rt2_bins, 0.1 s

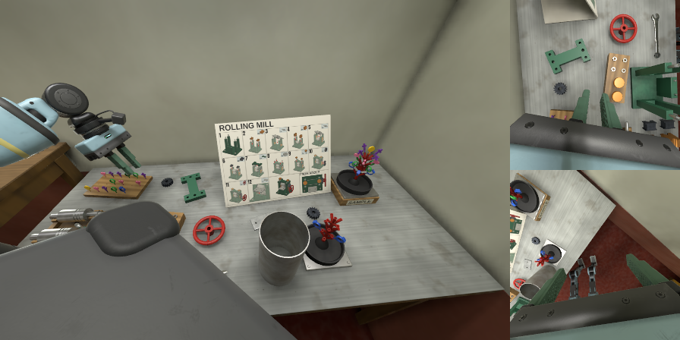R 535 -257 384, 0 0 -100, 0 -100 0, 110. L 272 589 185, 16 -31 -94, -90 -43 -1, 21. Base. Head 36 41. Camera 172 49 522, 61 44 -66, 59 -81 0

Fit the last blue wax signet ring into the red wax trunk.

0 128 128 128 128 128 128 0 122 149 122 123 126 133 207 128 128 128 128 128
